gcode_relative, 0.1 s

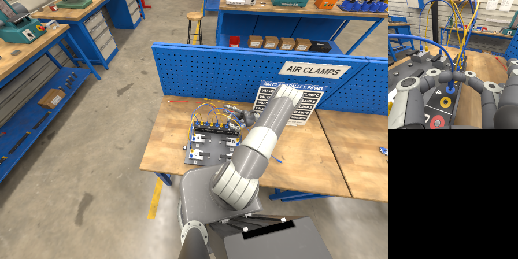R 477 -182 126, 6 99 -11, 100 -5 5, 0, tips 0 -13 159, 30 114 165, 0 6 161, -30 114 166. Base. Camera 7 144 890, 51 -10 -85, -19 -98 0

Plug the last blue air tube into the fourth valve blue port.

G91 G1 X0.4 Y0.9 Z-2.1
M100 (thumb) 0.0 -1.0 1.0
M100 (middle) 0.0 2.0 2.0
